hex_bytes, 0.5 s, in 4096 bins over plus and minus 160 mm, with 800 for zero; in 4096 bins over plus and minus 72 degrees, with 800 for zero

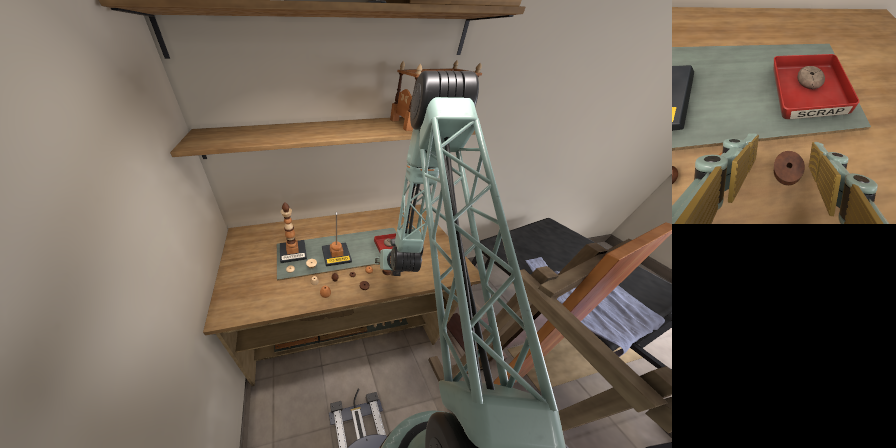R 248 843 749, 3 76 64, 100 1 -6, 66. Base. Camera 934, 0 63 78, 100 0 0

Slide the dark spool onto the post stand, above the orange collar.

70987A9087F680080D9F9800800800
